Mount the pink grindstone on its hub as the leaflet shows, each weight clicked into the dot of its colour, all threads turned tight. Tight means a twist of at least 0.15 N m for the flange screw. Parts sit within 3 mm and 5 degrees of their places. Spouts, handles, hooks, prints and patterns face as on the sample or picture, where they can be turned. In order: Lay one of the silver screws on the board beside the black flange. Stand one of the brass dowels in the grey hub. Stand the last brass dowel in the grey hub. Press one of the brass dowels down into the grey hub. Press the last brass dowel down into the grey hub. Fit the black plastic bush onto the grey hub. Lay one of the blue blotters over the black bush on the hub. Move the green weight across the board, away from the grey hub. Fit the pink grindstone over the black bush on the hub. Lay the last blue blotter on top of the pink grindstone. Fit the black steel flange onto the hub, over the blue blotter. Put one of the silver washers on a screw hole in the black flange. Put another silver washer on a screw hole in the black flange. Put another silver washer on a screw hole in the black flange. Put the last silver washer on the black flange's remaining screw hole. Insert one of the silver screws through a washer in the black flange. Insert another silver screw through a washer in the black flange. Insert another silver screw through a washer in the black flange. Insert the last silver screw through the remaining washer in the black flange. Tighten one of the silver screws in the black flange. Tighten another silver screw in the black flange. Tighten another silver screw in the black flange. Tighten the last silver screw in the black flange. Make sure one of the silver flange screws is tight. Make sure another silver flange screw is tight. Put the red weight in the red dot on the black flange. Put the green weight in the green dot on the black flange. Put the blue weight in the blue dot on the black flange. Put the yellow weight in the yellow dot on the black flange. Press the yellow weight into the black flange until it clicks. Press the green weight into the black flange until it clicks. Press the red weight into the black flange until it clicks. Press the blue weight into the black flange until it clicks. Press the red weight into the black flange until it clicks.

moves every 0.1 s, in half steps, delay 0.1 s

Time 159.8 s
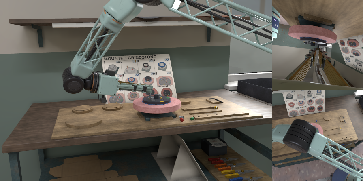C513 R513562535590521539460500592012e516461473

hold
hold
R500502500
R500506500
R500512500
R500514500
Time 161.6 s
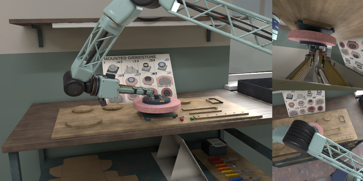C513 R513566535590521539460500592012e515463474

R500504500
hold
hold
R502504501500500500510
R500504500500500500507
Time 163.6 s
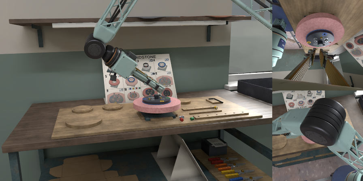C513 R527559528573562528478483596019e539427471

R547498478500536556500
R550498477501542556500
R555498474503548557500
R556506473503554557500
R560514472506558556500
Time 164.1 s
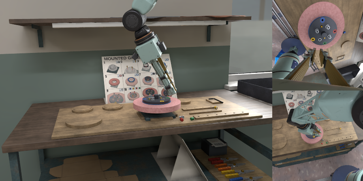C513 R541560522541591510524479595019e573400471

R558528473505558552500
R550542477505552543500
R534548485503538529500
R521544491502524516500
R509532495502512507500
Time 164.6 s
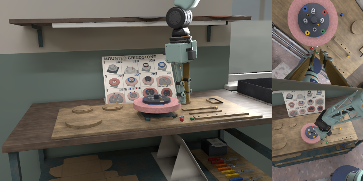C513 R554570516507600505569492572019e598387469

R503518497
R501506498
hold
hold
hold
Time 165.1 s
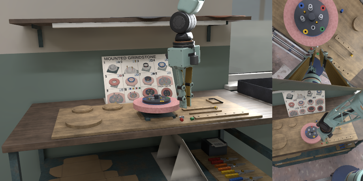C513 R554573516505600505571493570019e597388471

hold
R500504500
R500512500
R500530500
R500544500
R500552500500498500500
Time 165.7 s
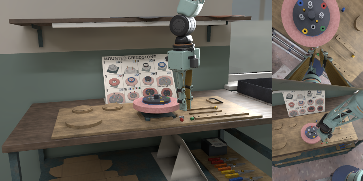C513 R554578516505600505571493570019e595390473

R500550500
R500534500
R500518500
R500504500499500502500
hold
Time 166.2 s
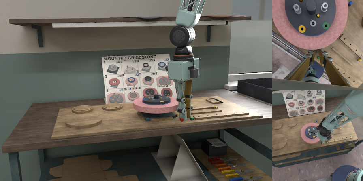C513 R554587515505600505570493571019e587395479

R500500500
R498500499500500500481
R500500500
hold
hold
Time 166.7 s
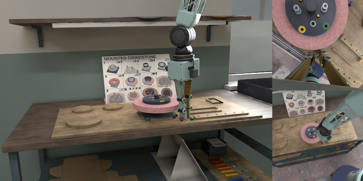C513 R554587516505600504570493571013e588396480

hold
hold
R504494500
R510484497
R514458497
R514434497
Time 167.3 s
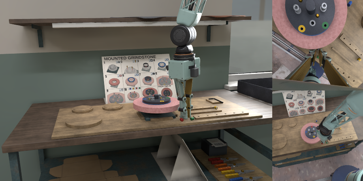C513 R555586515505600504570494571012e589394479

R512412498
R502408501498502499500
R492418503494510500500
R484440507487522499500
R475468514476538501500
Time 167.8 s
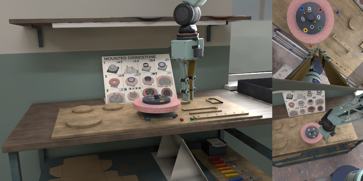C513 R557564515504600504573495569012e605384466

R470488516467552506500
R464500520460560510500
R465500518454564514500
R469502520450564517500
R473502519447564520500
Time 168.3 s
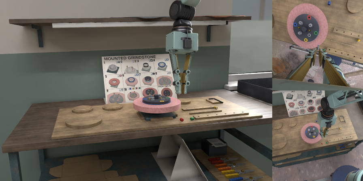C513 R549559519494597474595513527012e604389481

R473502519444566523500
R473502519440566526500
R473500519440564528500
R474500522438564527500
R474498522437564529500
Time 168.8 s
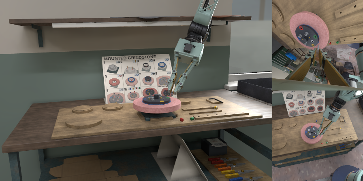C513 R542559524454571446588526460012e610402510

R475500520437562529500
R477502519442558527500
R480506518451550521500
R488510515466536515500
R493514508481520510500
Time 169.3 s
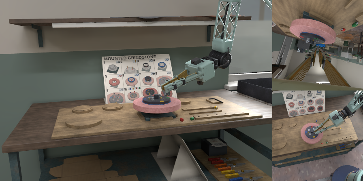C513 R535559529416528455549506413012e617422536

R497512503492508503500
R499510502
hold
R500502500
hold
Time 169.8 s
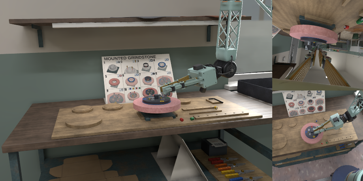C513 R535562530410521461540500408012e617428542

hold
hold
R500502500
R500506500
R500512500
R500514500497500501500
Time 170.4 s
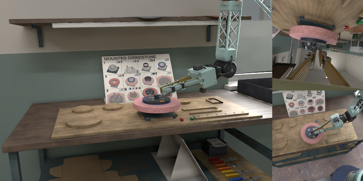C513 R534563530411522461540501409012e617428542

R500512500
R500508500
hold
R500500500501502498500
hold
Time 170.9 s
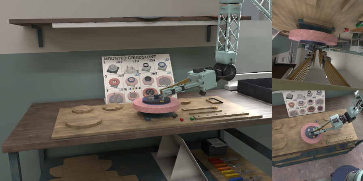C513 R534565530410521461540500408012e616431544

hold
R500502500
R500504500
R500506500
R500508500
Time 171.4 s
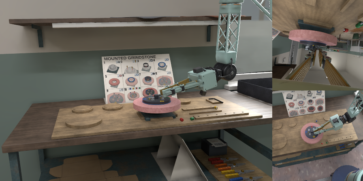C513 R534565530410521461540500408012e616431544

R500508500
R500506500
hold
hold
R500502500500500500510
R500502500500500500507
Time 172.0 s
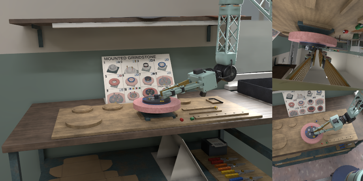C513 R534567530410521461540500408012e616432545

hold
hold
hold
hold
R500496500
R500490500
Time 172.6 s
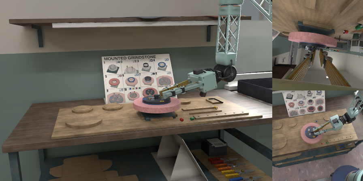C513 R534567530410521461540500408019e616433545

R501478496501496498500
R501464492502490494500
R503460482507478483500
R505468472512464468500
R505482470521456457500
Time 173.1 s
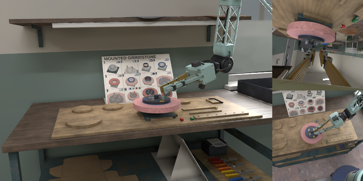C513 R535560527417530452550499413019e616424538

R504496478533452449500
R502502490542454443500
R496502505547462446500
R493502517550470449500
R492502531553476454500
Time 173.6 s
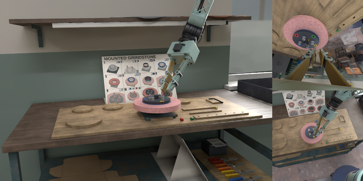C513 R536558524463576446577493437019e606403509

R489500545557480460500
R486500557559484465500
R482502566559488471500
R481510565550492481500
R485520550537494489500
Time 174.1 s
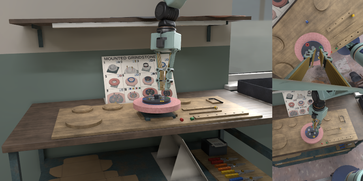C513 R533559536494598482584495446019e596395487

R491532529522496494500
R496536511512498498500
R499530504506500500500
R500518500
R501508498
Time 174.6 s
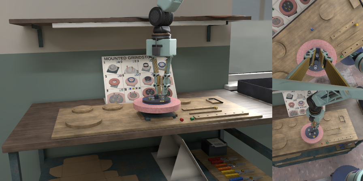C513 R531566544500600500585500448019e590397486

hold
hold
hold
R496502505
R490500505
R481500484
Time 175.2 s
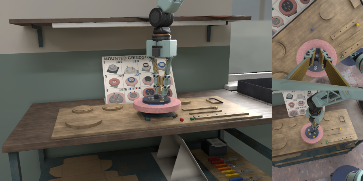C513 R530567544500600500585500448019e589398486

R476500463
R487500463500500500497
R509500482
R523502507
R526502532
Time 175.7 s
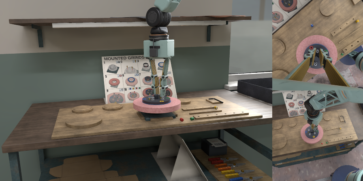C513 R528567538501600501586500448018e588397483

R513502533
R491500518
R476500490
R475500466
R486500464
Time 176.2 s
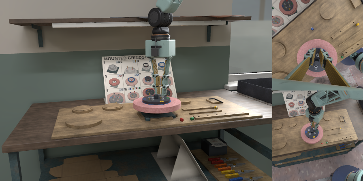C513 R530567544500600499585499448019e588398486

R507500481
R524502505
R524502531
R513502533
R491500518
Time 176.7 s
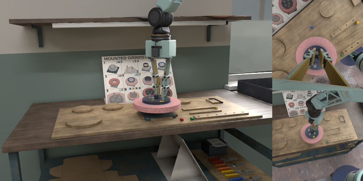C513 R530567541500600501586501448018e589397484

R476500490
R475500466
R486500464
R507500481
R522502509
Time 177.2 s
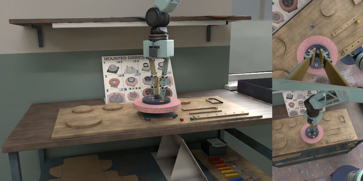C513 R527567539501600500586499448017e587397483

R528502533
R515502534
R491500518
R476500490
R475502466
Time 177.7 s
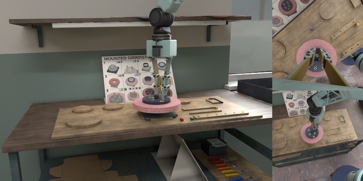C513 R530567544500600499585500448018e589398486

R486500464
R507500481
R523502507
R525502529
R515502534
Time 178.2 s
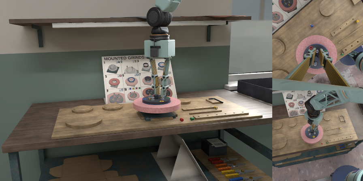C513 R529567539500600501586500448018e588397483

R493500519
R476500490
R475502466
R486502464
R507502481
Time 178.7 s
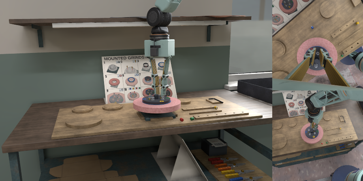C513 R529566542501600499585499448019e588398485

R524504510
R527502534
R515502534
R493502519
R474500490
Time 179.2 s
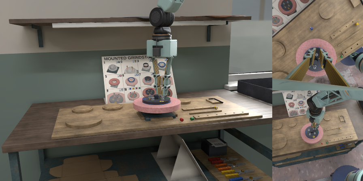C513 R531567543499600499585500448017e590397486

R475500466
R487502467
R507502481
R524502510
R529502531
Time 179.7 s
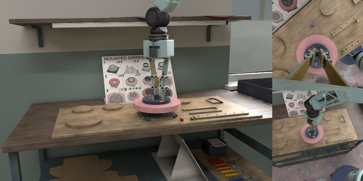C513 R528567538501600500585499448017e588397483

R523502528
hold
R508500501501500498500
hold
R500502500
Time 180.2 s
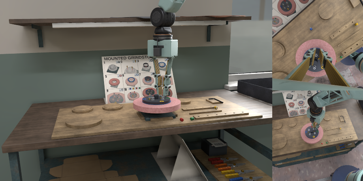C513 R532567543499600500585501448018e590397486

R490500505
R481500505
R473500487
R475500466
R486502464
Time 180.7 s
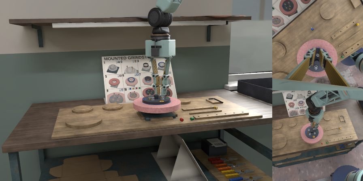C513 R529567543500600500585499448019e588398486

R507502481
R525502512
R527502534
R513502533
R493502519
